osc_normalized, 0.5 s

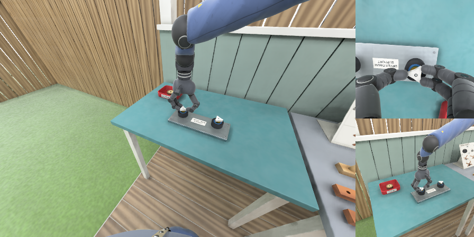R 653 90 70, 0 -1 -100, 26 97 -1, 26, tips 0 -26 158, 15 23 159, -15 22 159. Camera 138 15 455, 74 15 -65, 20 -98 0

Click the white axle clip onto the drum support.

[0.000, -0.002, -0.067, 0.000, 0.000, 0.000, 0.85, 0.000, 0.000, 0.000, 0.000, 0.000, 0.000, 0.000, 0.000, 0.000]
